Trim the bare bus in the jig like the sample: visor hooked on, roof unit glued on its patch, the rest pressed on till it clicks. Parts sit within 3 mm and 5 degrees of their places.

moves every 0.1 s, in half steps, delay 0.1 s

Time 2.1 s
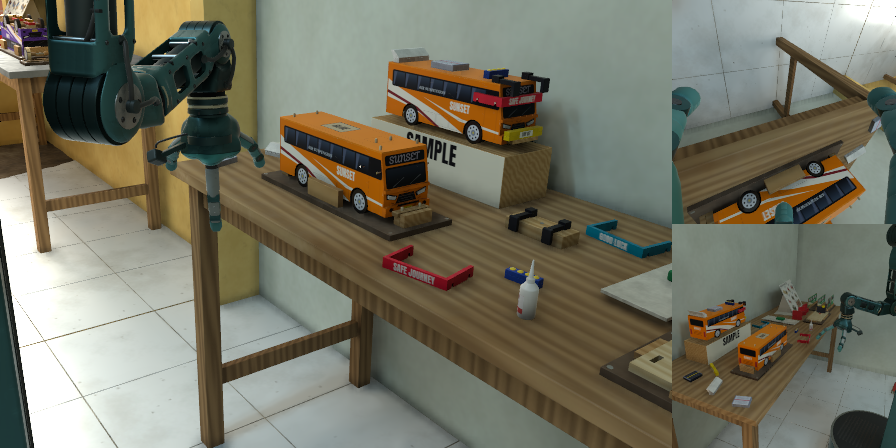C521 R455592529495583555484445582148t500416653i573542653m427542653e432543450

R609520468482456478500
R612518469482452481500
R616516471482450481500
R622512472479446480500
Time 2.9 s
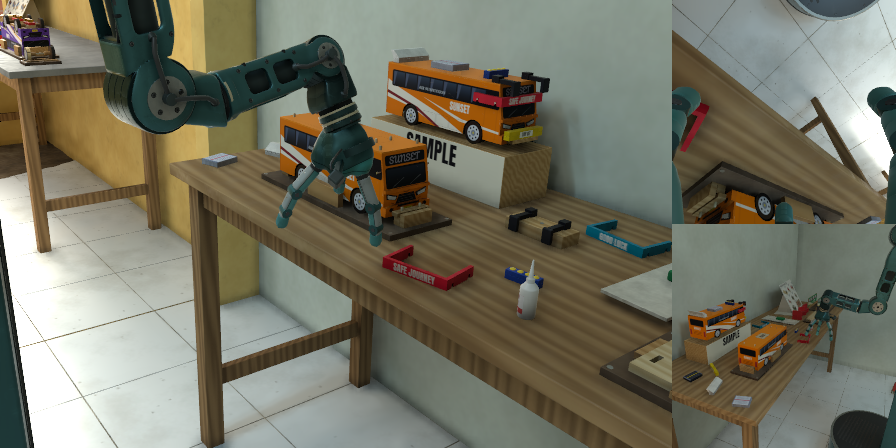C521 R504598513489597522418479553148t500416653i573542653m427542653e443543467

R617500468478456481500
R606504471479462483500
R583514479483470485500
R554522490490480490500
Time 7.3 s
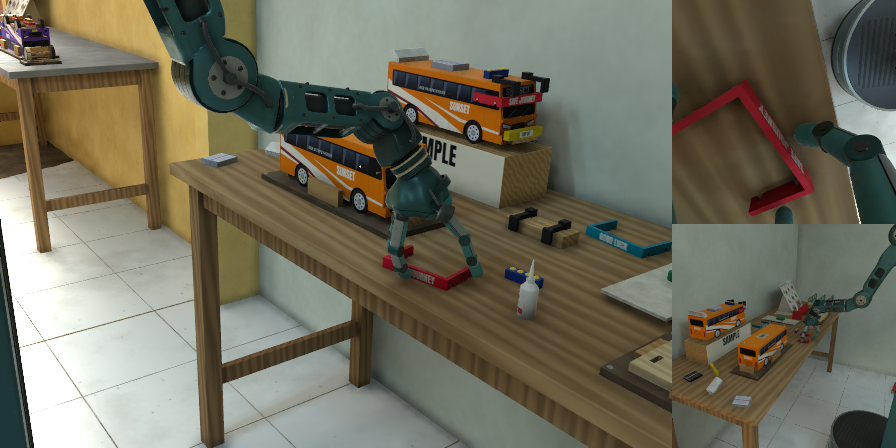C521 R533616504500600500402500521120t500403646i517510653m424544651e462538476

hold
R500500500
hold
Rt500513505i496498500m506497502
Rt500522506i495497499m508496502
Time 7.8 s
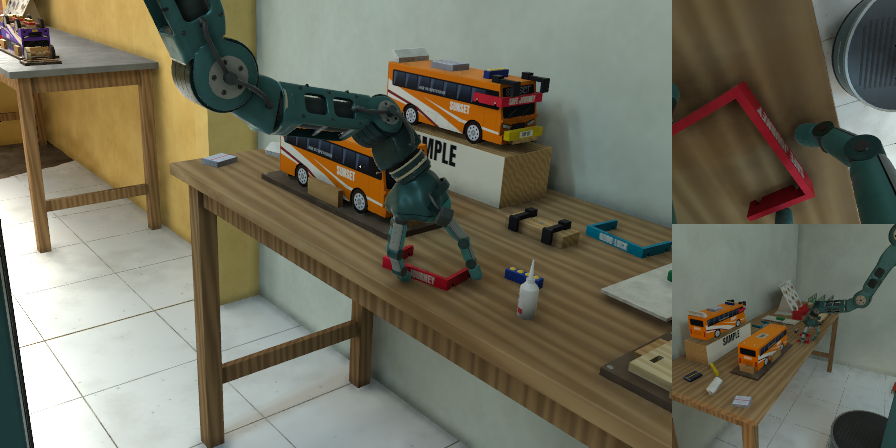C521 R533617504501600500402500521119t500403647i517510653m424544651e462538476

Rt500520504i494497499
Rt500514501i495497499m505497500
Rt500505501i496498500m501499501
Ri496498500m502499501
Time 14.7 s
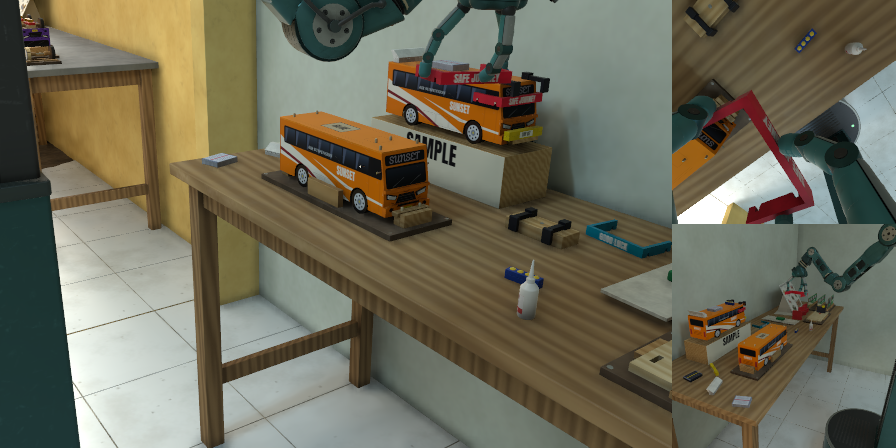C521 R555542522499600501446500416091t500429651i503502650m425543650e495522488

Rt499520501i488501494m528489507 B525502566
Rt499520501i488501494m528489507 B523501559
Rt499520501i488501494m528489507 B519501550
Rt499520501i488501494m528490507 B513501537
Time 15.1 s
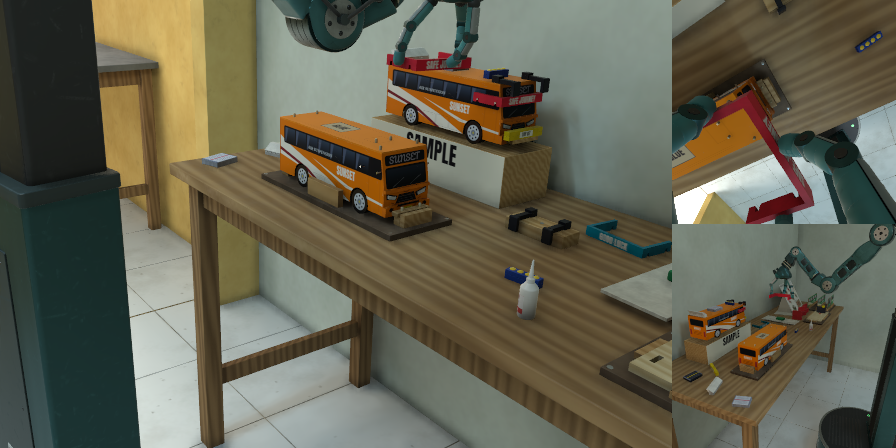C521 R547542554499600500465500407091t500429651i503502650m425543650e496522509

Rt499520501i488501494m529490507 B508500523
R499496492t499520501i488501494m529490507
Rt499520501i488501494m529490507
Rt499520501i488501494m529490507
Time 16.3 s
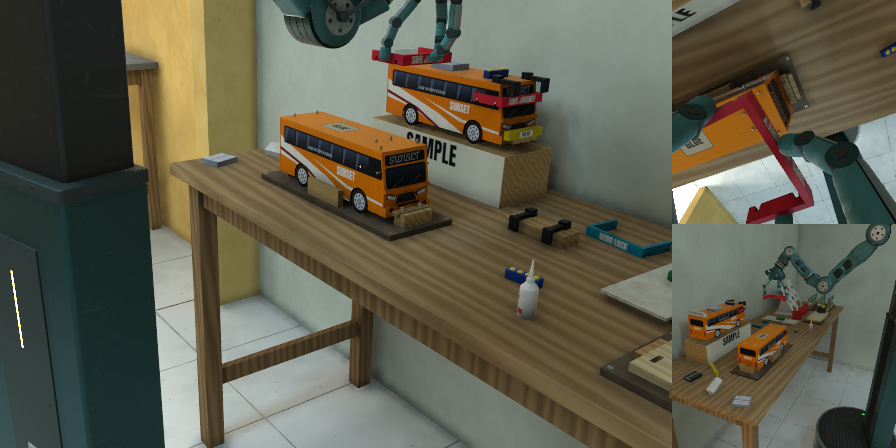C521 R543542565499600500472500404091t500429651i503502650m425543650e495522516

R500512502t499520501i488501494m529491507e500512500
R500526500t499520501i488501494m529491507e500526500
R500540500t499520501i488501494m529491507e500538500
R500550500t499520501i488501494m529491507e498544498
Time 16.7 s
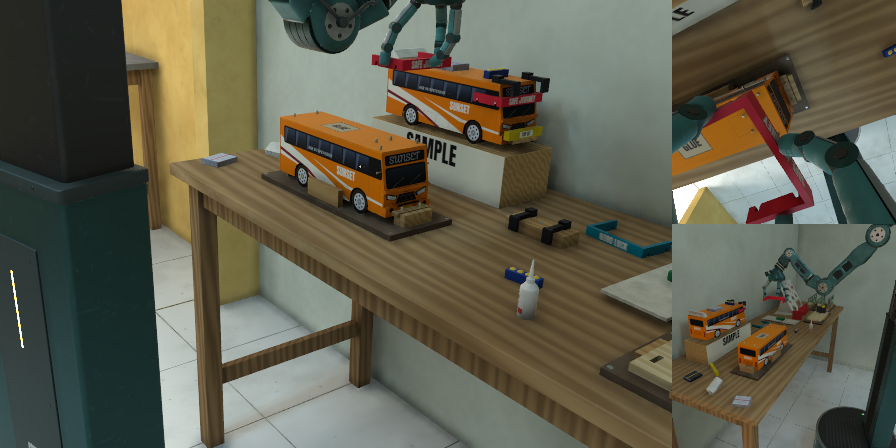C521 R543545565499600500472500404091t500429651i503502650m425543650e495525516

R500550500t499520501i488501494m529491507e498546498
R500544500t499520501i488501494m529491507e500544500
R500542500t499520501i488501494m529491506e500544500
R500540500t499520501i488501494m529491506e500542500
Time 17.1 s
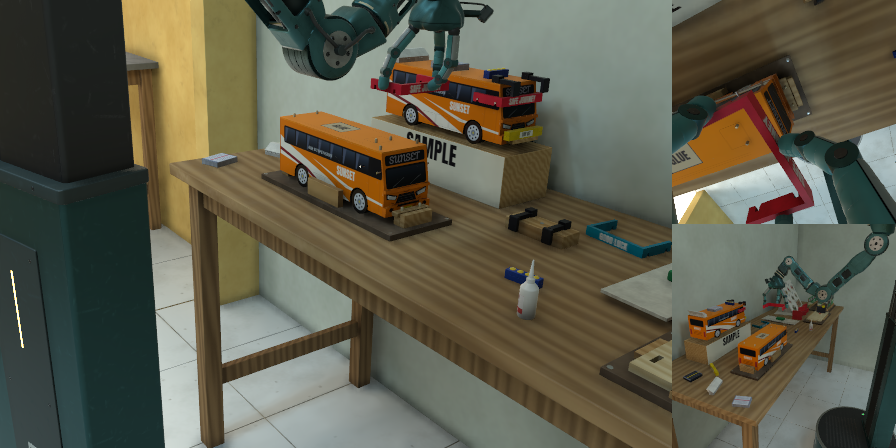C521 R543555565499600500472500404091t500429651i503502650m425543650e494535516

R500540500t499520501i488501494m529491507e500540500
R500536500t499520501i488501494m529491507e502538502
R500526500t499520501i488501494m529491507e504534503
Rt499520501i488501494m529491507
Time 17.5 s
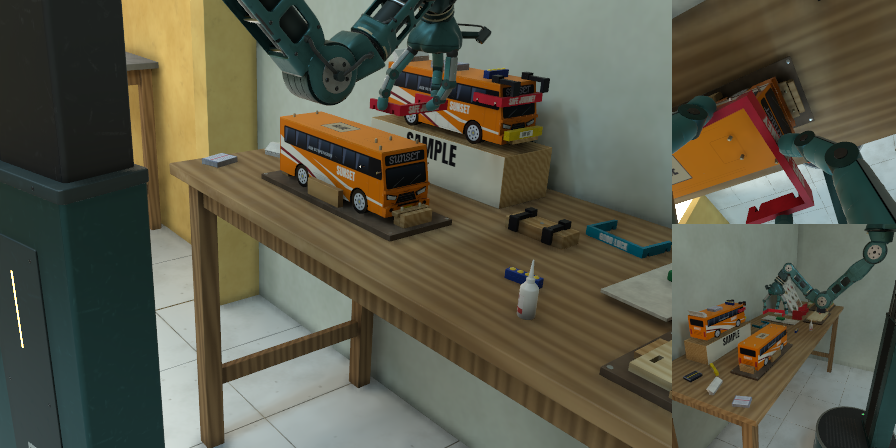C521 R543564565499600500472500404091t500429651i503502650m425543650e494544516

Rt499520501i488501494m529491507
Rt499520501i488501494m529492507
Rt499520501i488501494m529492507
Rt499520501i488501494m529492507
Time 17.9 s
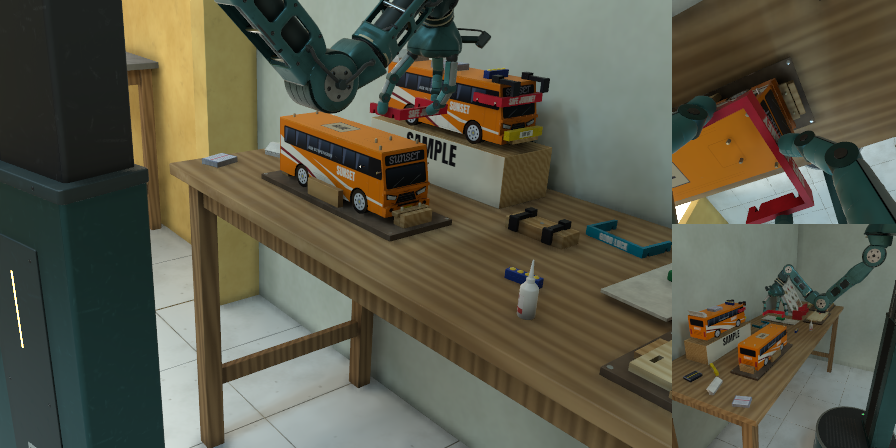C521 R543565565499600500472500404091t500429651i503502650m425543650e495546516

R500504500500502502500t499520501i488501494m529492507
R497512504503506508500t499520501i488501494m529492507
R495522507505510511500t499520501i488501494m529492507
R491538505505508509500t499520501i488501494m529492507
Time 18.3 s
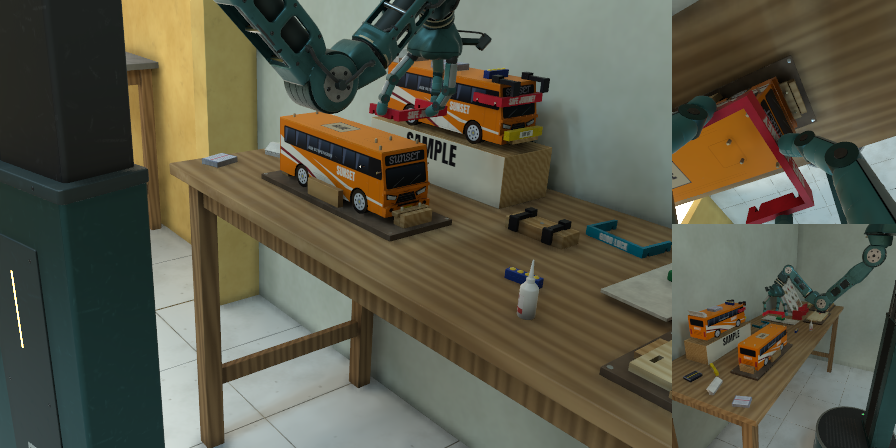C521 R543566565496600501470500405091t500430651i503502650m425543650e495546516

R488550503503506506500t499520501i488501494m529492507
R486548500498502502500t499520501i488501494m529492507
R488536497496498500500t499520501i488501494m529492507
R494520497t499520501i488501494m529492507
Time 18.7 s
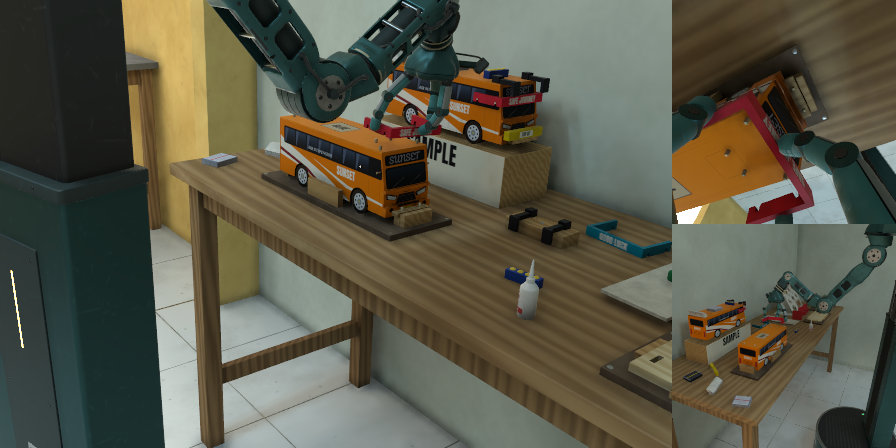C521 R540576566491600503465500406091t500430651i503502650m425543650e492549514

Rt499520501i488501494m529492507
R500500500t499520501i488501494m529492507
R500500500t499520501i488501494m529492507
Rt499520501i488501494m529492507
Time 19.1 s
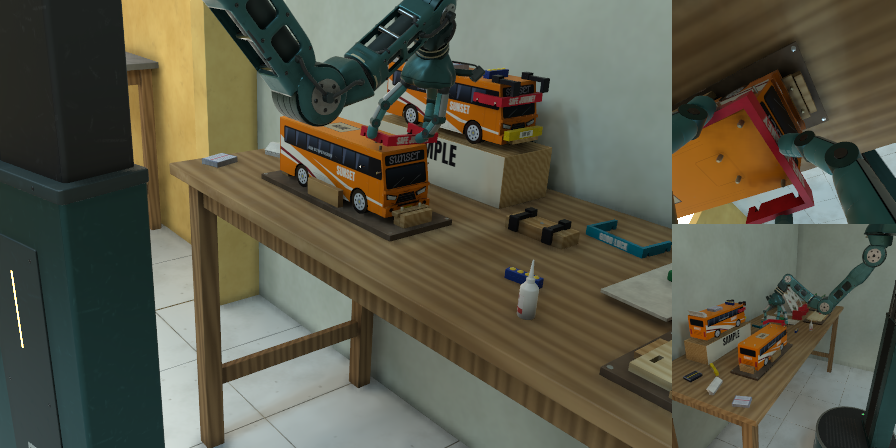C521 R539578566491600502466499406091t500430651i503502650m425543650e491550513

R500502496500502498500t499520501i488501494m529492507
R497502490498504496500t499520501i488501494m529492507
R497504490t498520501i488501494m529492507
R497506494t498520501i488501494m529492507
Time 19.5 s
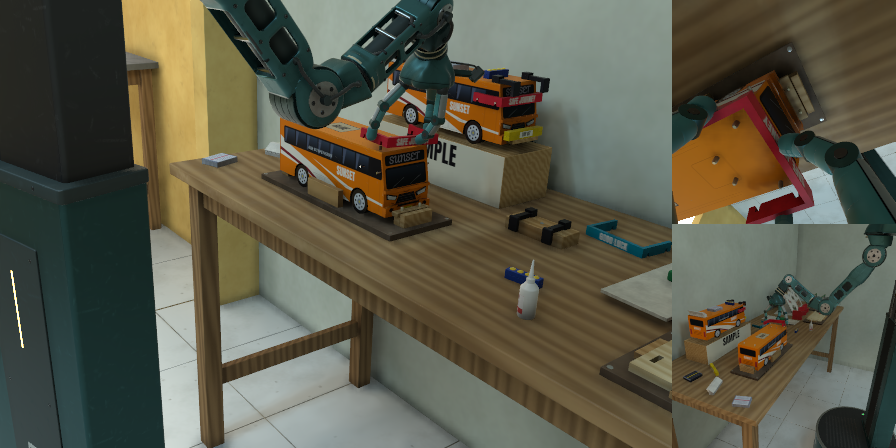C521 R539578564493600501465498406091t500430651i503502650m425543650e490551513

R500508498t498520501i488501494m529492507
R500508500t498520501i488501494m529492507
R500508500t498520501i488501494m529492507
R498506498t498519501i488501494m529492507
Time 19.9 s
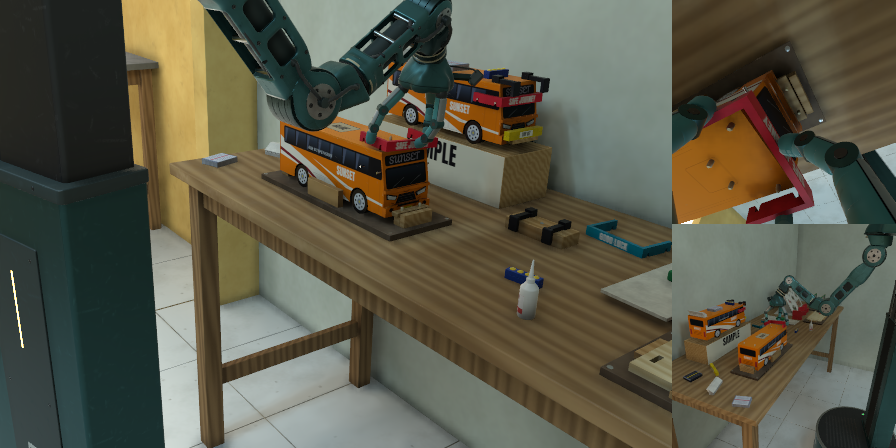C521 R539580564493600501465498406091t500430651i503502650m425543650e489551512

R496504497t498519501i488501494m529492507
R496506497502500498500t498520501i488501494m529492507
R498508498t498520501i488501494m529492507
R500510500502500498500t499520501i488501494m529492506
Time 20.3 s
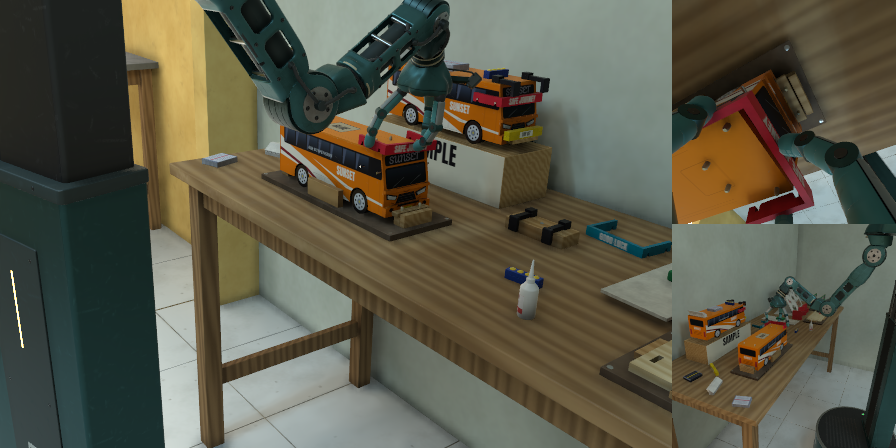C521 R538582563494600501465499406091t500429651i503502650m425543650e488552511

R500508500502500496500t498520501i488501494m529492507
R500508500499500494500t499520501i488501494m529492507
R500508502499500492500t499520501i488501494m529492507
R498508502499500490500t499520501i488501494m529492507
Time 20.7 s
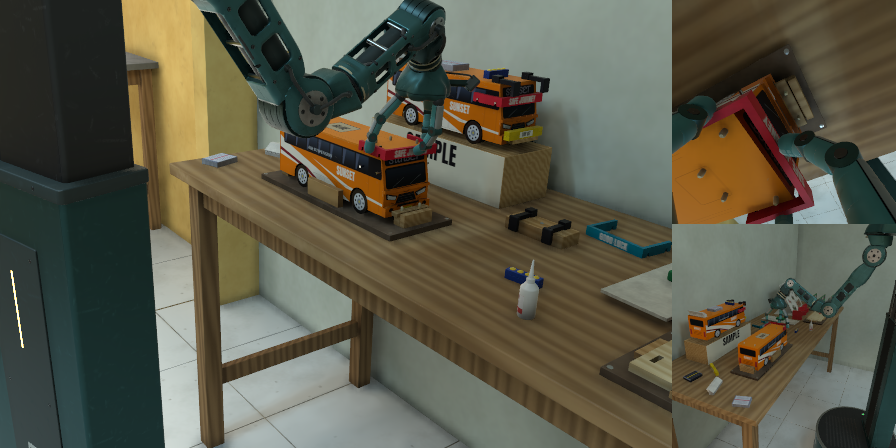C521 R538584563497600502465501407091t500430651i503502650m425543650e486554510

R500508502499500492500t498519501i488501494m529492507
R500510502t499519501i488501494m529492507
R500510502500500498500t498519501i488501494m529492507
R500510500t498519501i488501494m529492507
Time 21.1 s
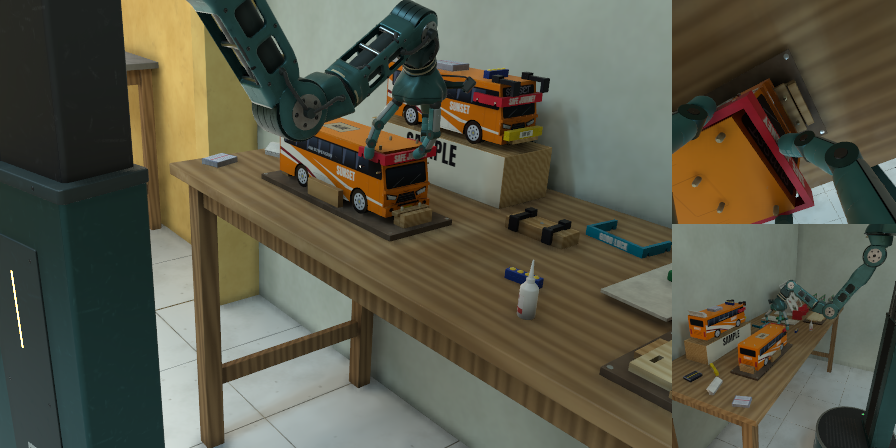C521 R538585564502600501465502406091t500430651i503502650m425543650e484555510

R500508500t498519501i488501494m529492507
R500508500t498520501i488501494m529492507
R500510500t498519501i488501494m529492507
R500510500t498519501i488501494m529492507
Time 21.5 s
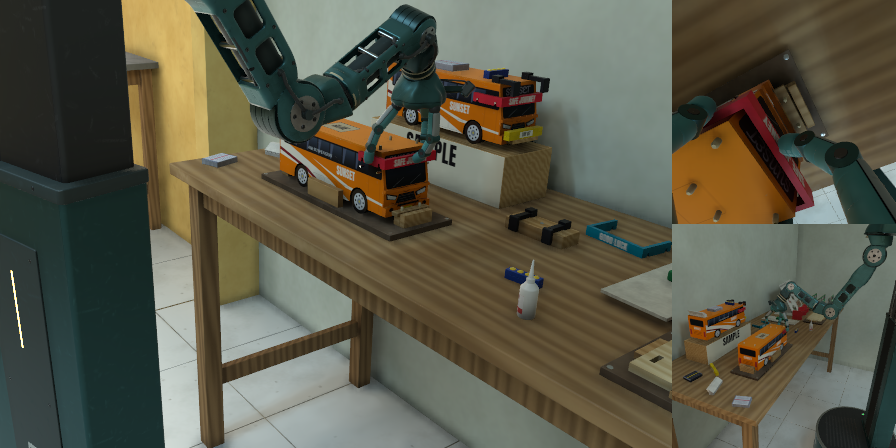C521 R538587564502600501465502406091t500430651i503502650m425543650e483556509

R500508500t498519501i488501494m529492507
R500508500t498520501i488501494m529492507
R500508500t498520501i488501494m529492507
R500506500t498519501i488501494m529492507
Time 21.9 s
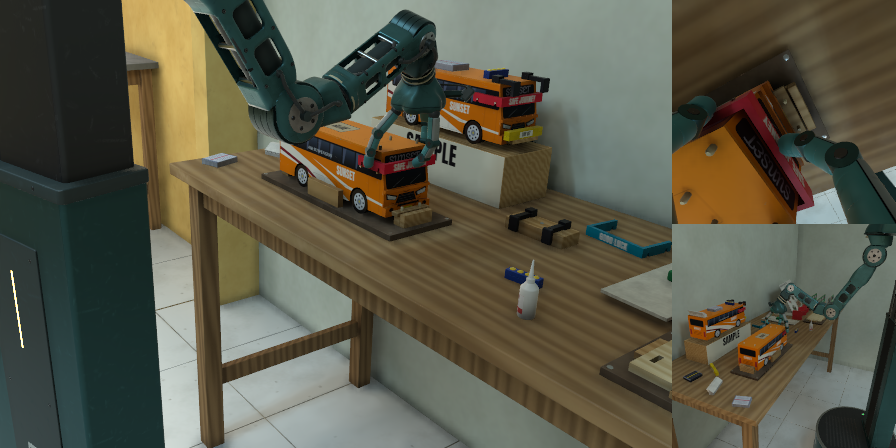C521 R538589564502600501465502406091t500430651i503502650m425543650e482556509

R500506502t498519501i488501493m529492506
R500508502t498519501i488501493m529492506
R498508502t498519501i488501494m529492507
R498508502t498519501i488501494m529492506
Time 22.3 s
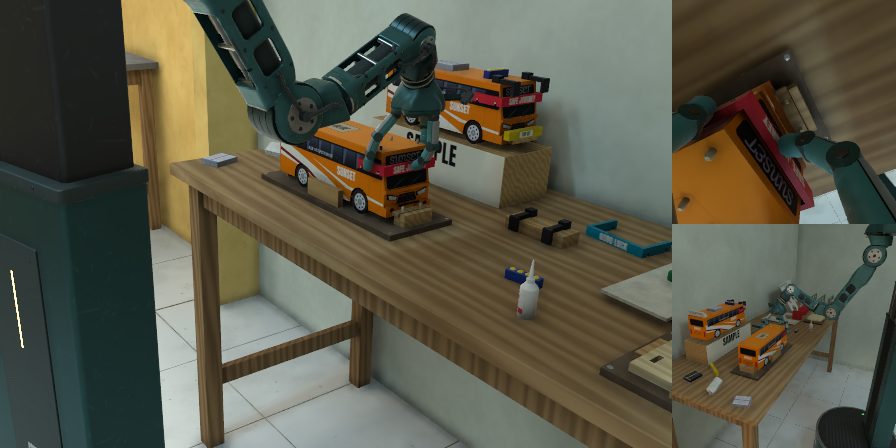C521 R538591564502600501465502406091t500429651i503502649m425543650e482556509

R500506500t499520501i488501494m529492506
Rt499519501i488501494m529492506
Rt499519501i488501495m529492507
R500504500t499519501i488501495m529492507
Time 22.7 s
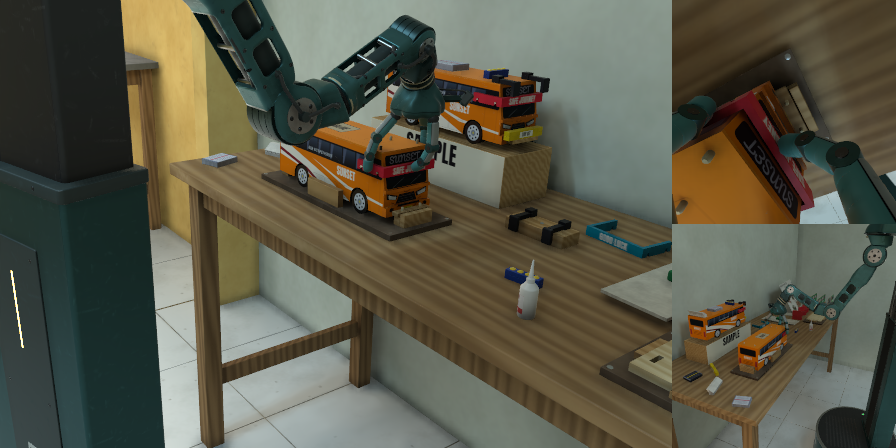C521 R538591564502600501465502406091t500429651i503502650m425543650e482556509

Rt499519501i488501495m529492507
Rt500497500i504502500m491505495
Rt500498501
Rt500499501i504502500m491505495
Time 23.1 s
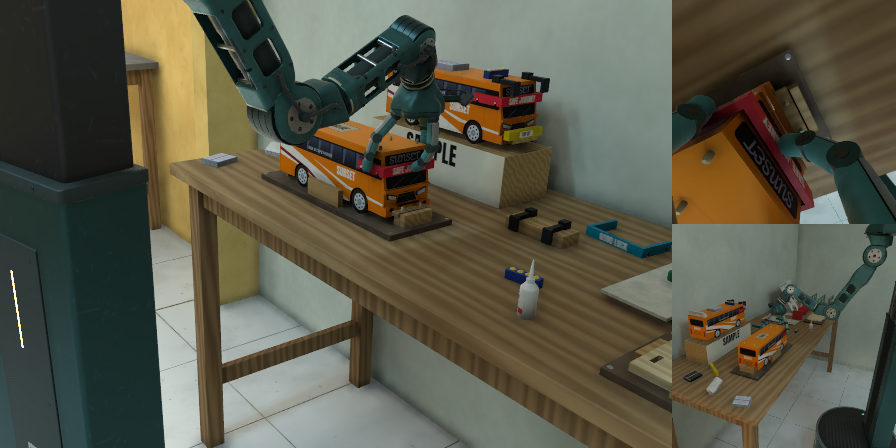C521 R538591564502600501465502406095t500428651i504502650m422545648e482556509

R500502500t500499501i505503501m492505495
Rt500496500i506503502m498501499
Rt500497500i506504502m501499501
Rt500498501i506504502m503498503
